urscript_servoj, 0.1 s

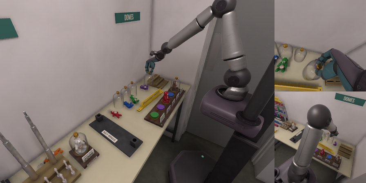R joints 0 27 7 104 -20 11 33, 601 76 1068, 2 14 -99, 99 -11 0, 15, tips 15 29 125, 24 59 125, 6 60 126, -10 41 61, -21 40 55. Torso joints 777. Base. Camera -43 797 1499, 62 -57 -54, -68 -73 0
servoj([-0.0085, 0.4775, 0.1188, 1.8186, -0.3490, 0.1965, 0.5705])
rq_move(214)
set_thumb([0.015, 0.029, 0.125])
set_index([0.024, 0.059, 0.125])
set_middle([0.006, 0.060, 0.126])
set_ring([-0.010, 0.041, 0.061])
set_little([-0.021, 0.040, 0.055])
set_torso([0.777])
set_base([0.000, 0.000, 0.0000])

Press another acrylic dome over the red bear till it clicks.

servoj([-0.1793, 0.3696, -0.0475, 1.8814, -0.3765, 0.2596, 0.7422])
rq_move(253)
set_thumb([0.015, 0.035, 0.124])
set_index([0.024, 0.057, 0.125])
set_middle([0.006, 0.057, 0.124])
